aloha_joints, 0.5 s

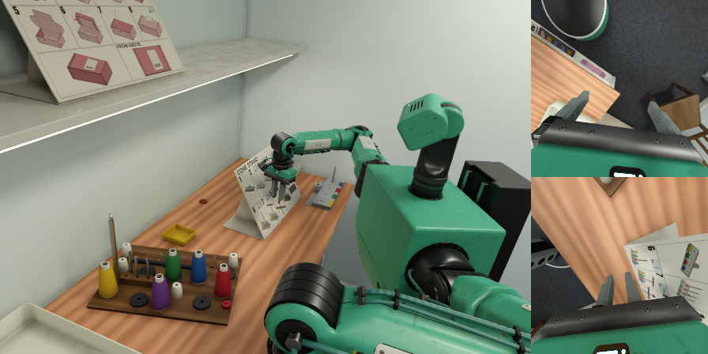R joints 96 102 -91 133 -87 94 -17, 337 -471 200, 1 0 -100, 74 -67 1, 21. L joints 2 116 11 109 119 -93 22, 432 488 385, 0 0 -100, 0 100 0, 110. Torso joints 584. Base. Camera 516 779 881, -9 -90 -43, -99 6 8
[0.043, 2.023, 0.189, 1.901, 2.074, -1.629, 0.379, 1.00, 1.681, 1.774, -1.583, 2.321, -1.527, 1.648, -0.290, 0.19, 0.584, 0.000, 0.000, 0.000]

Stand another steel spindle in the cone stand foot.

[0.047, 2.023, 0.189, 1.901, 2.075, -1.632, 0.379, 1.00, 1.634, 1.390, -1.550, 2.155, -1.526, 1.626, 0.014, 0.19, 0.583, 0.000, 0.000, 0.000]
